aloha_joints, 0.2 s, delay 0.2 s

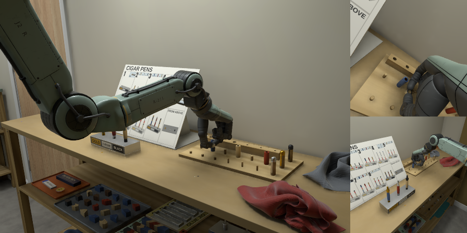R joints -14 16 83 1 -62 -3, 676 173 35, 2 0 -100, 96 29 2, 2, tips 22 39 128, 25 69 131, 8 52 82, -13 48 73. Torso joints 766. Camera 134 -702 414, 41 88 -26, 90 -43 -4
[-0.244, 0.285, 1.456, 0.026, -1.074, -0.052, 0.02, 0.022, 0.039, 0.128, 0.025, 0.069, 0.131, 0.008, 0.052, 0.082, -0.013, 0.048, 0.073, 0.766]

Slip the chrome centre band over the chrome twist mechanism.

[-0.347, 0.203, 1.705, -0.043, -1.245, 0.054, 0.00, 0.023, 0.043, 0.127, 0.026, 0.064, 0.128, 0.008, 0.053, 0.077, -0.013, 0.050, 0.069, 0.766]
